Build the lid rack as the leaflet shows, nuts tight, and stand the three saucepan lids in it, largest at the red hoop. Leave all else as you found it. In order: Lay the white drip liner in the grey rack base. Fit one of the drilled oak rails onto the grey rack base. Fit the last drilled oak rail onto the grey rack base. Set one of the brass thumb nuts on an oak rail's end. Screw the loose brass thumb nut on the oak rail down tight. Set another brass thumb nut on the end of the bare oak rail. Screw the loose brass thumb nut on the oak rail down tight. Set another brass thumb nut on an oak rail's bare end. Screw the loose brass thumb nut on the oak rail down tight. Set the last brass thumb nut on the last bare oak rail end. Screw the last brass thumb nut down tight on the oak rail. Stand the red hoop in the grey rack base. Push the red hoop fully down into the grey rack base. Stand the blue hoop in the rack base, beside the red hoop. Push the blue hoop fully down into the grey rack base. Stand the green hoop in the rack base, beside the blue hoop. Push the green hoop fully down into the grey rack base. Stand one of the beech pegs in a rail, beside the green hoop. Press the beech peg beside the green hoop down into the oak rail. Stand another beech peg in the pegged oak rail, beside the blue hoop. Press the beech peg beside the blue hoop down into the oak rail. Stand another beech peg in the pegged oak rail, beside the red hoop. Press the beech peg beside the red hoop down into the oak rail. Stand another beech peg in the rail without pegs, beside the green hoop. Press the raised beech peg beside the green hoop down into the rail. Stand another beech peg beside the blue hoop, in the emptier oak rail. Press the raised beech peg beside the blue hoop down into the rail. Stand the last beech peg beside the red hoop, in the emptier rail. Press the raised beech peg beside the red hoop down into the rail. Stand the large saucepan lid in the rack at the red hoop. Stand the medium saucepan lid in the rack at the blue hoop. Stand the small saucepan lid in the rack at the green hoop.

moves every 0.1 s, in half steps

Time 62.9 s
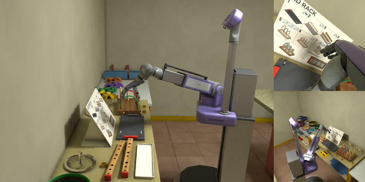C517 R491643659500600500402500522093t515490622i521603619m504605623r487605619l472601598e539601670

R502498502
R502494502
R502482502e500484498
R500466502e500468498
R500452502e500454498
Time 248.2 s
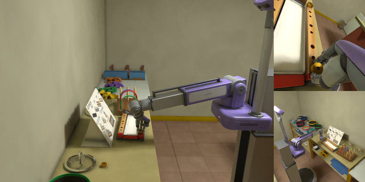C517 R509692642499600501562500578023t515526622i524563623m507566622r492528565l483531557e520638623

R502498502498540498500
Ri499496499
Rt502510497i499497499m499498499
Rt502511497i499496499
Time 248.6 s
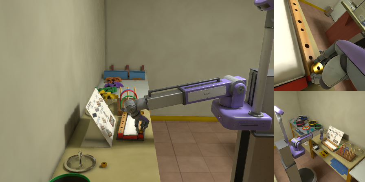C517 R509692642500600501575500566024t515526622i524564623m507566622r492528565l483531557e516638626

Rt501508498i499497499
R502498502498496500500t500502500i500499500m501499500r500500499
R502498502498480500500t500499500i500500501m501500500r500500499
R500498500498442500500m501501500r499500500
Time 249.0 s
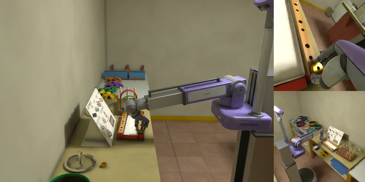C517 R509692642500600500572500569026t515525622i524565623m507566622r492528565l483531557e516638625

R500500498500408500500t500499500i500501500m500501500r499500500
R502498498500390500500i500501500m500502500r500500499
R502498500500386500500t499497500i500504500m500504500r500500499
R502498500500384502500t500495500i500509499m500507500r500500503l500500505
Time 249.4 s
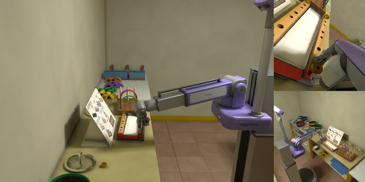C517 R509692641501600500513500599030t515524622i524567624m507569622r492528565l483531557e533637620

R502500500500386502500t500497499m500505500r500501506
R504498502500386502500i500504499l499501509
R502498502498386502500l500501506
R504498502498384502500r499502505l500500503
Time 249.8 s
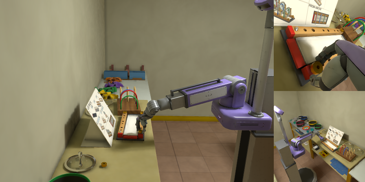C517 R509692641501600500440501580039t515521621i524574623m507574622r492529571l482531565e553637628

R502498502498386502500r499502505l500501502
R502498502498386502500l500501502
R502498504498390502500r500501503l500501502
R500496504498392502500r500500502l500500504
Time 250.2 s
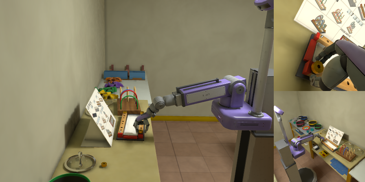C517 R510692641502600500401502516038t515521621i524574623m507574622r491531576l482532567e562636643

R500496504498396502500l500500504
R498496504496394502500
R498496504496388502500
R496496504496386502500
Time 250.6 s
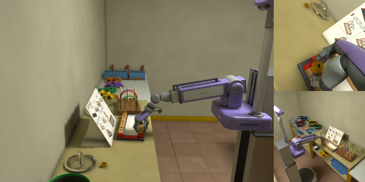C517 R510692641501600501416502446038t515521621i524574623m507574622r491531578l482532570e556637658

R498496502496386502500
R498498502498386500500
R498498502498386500500
R498498502498386498500
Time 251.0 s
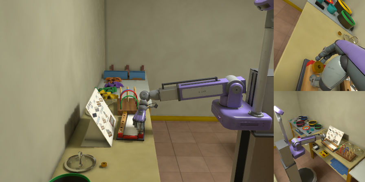C517 R510692642500600501477501403038t515521621i524574623m507574622r491531578l482532570e537637667

R498496502498386498500
R496496502498384498500
R498498500498386498500
R498500500500386498500
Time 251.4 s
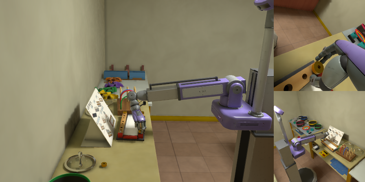C517 R510692642500600500552501415038t515521621i524574623m507574622r491531578l482532570e517638663

R498498498500390500500
R498496500500426498500
R500496500500466498500
hold
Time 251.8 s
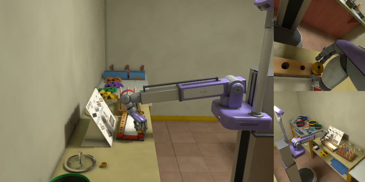C517 R509692642500600500588500452038t515521621i524574623m507574622r491531578l482532570e508638652

hold
hold
R502500500t500502500i500498500m499498500
R504500500t500506500i500495500m499494500
R504498500t500509500i500492500m500491500
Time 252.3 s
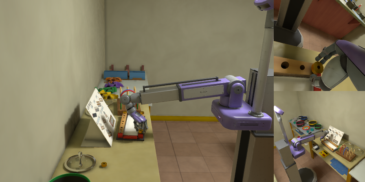C517 R509692641500600500588500453034t515523621i524572623m506572622r491531578l482532570e508638652

Rt500500501i500498500m500501500
Rt500504499i500499500m500499500r500500498l501500499
Rt501509498i499499500m500497499r500499496l502499496
Ri499497500m500494499
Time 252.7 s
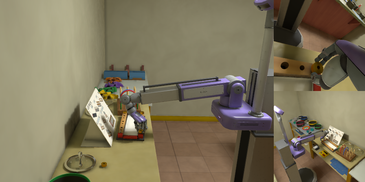C517 R509692641500600500588500453026t515527621i523568623m506568622r491531576l483531568e508638652

R504498502500508500500t501507498m500497499r500499496l502499496
R504498502500544500500t500505499i500499500r500499496l501499496
R504498500500584502500t501506498r500499496l501499496
R502498500500608502500t502508498i500498499m500497499r500499496l501500497
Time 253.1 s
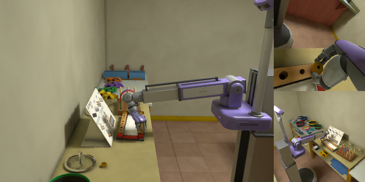C517 R509692641500600501572501431026t514527621i523568623m506568622r492530573l483530563e512638657

R504498502498614500500t502509498r500499496l501500497
R504498500498614500500t502510497i500497499m500496499r500499496l501500497
R504498500498616500500i500496499r500499496
R502498500498616502500t503511497m500495499r500499496l500500498
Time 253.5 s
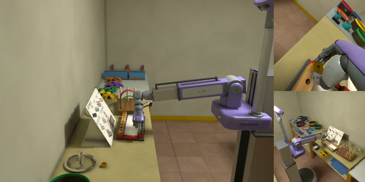C517 R509692641501600501493501400024t514528621i524567622m506567622r492528568l484530559e529638667

R502498500500616502500r500500496
R502498500500614502500l500501499
R502498500500616502500r500500497l500501499
R502498500500616502500i499496500r500500497
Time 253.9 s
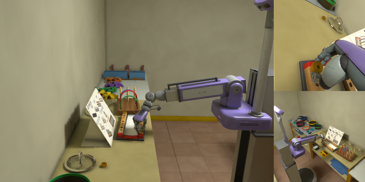C517 R509692641502600500425501434024t515528621i524568622m506567622r492528565l483531557e549637663

R502498500500614502500
R500498500500610502500
R500498500500608504500
R500498500502606502500
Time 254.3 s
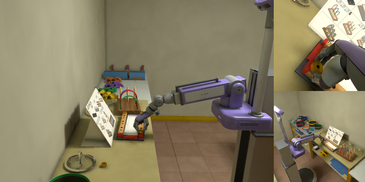C517 R510692641501600499400501502024t515528621i524568623m506567622r492528564l483531556e561636649

R500498500502608502500
R498498500502612502500
R498498502502614502500
R498498502502616500500
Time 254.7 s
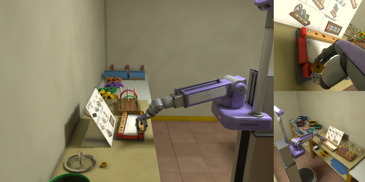C517 R510692641500600499422501563024t515528621i524567623m506566622r492528564l483531556e557637633

R498498504502614500500
R498498504502614500500
R498498504502616500500
R500498504502616498500
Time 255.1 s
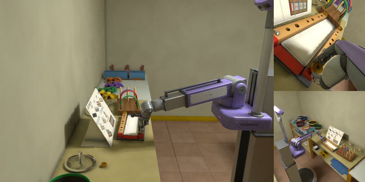C517 R509692641499600499499501600024t515527622i524567623m506566622r492528564l483531556e541637622

R500498504502616498500
R500498504500616498500
R500498504500614498500
R502498504500584498500
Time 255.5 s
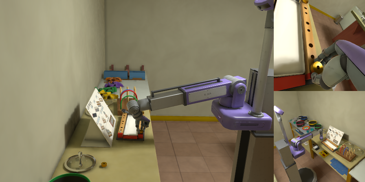C517 R509692641499600500568501573024t514527621i524567623m506566622r492528564l483531556e520638623

R502498506500542496500
R502498506500512498500t504512497m500497499r500501498
hold
hold
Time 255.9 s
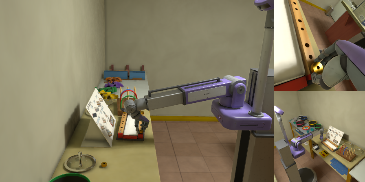C517 R509692641500600500575500566024t514527622i523566623m506566622r492529564l483531556e516638626

R502498504500496500500t503508498i500498499m500498499r500500499
R502498504500486500500t501502500i500499500m500499500r500499500
R500498504500452500500t500499500i500501500m500501500
R500498502500414500500
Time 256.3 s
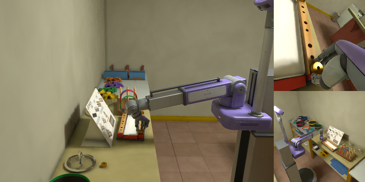C517 R509692642500600499560500580027t514525622i524567623m506567623r493528564l483531557e518638624

R502498500500392500500t500499500i500501500m500501500
R502498498500388500500i500502500m500501500
R504498500500386502500t499496500i500504500m500503500r500501500
R504498502500386502500t500495500i500505500m500505500r500500503l500500505
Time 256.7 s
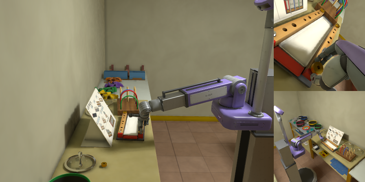C517 R509692641501600499487501599032t514523622i524570623m506570623r493528564l483531557e537637621

R504498502500386502500t500497500i500504500m500505500r499502509
R502498502500386502500t501499500i500503500r499501508l500501509
R504498502500386502500l500500505
R504498502498388502500r500501503l500501504
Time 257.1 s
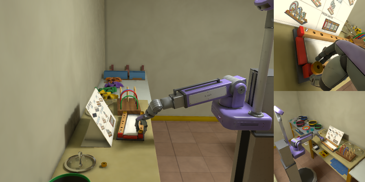C517 R510692641501600501421501562038t515521622i524574623m506574623r492530573l483531565e555637631

R504498502498392502500r500501503l500500502
R502496504498396502500r500501503l500501502
R500496504498396502500r499501503l500501502
R500498504496396502500l500501505
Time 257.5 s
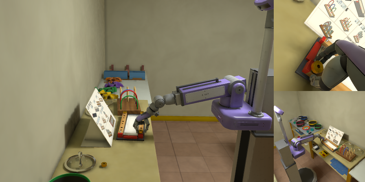C517 R510692641501600501400501495038t515521622i524574623m506574623r491531577l482532567e562636646

R500498504496394502500
R498498504496390500500l500500502
R498496502496388500500l500500501
R498496502496388500500
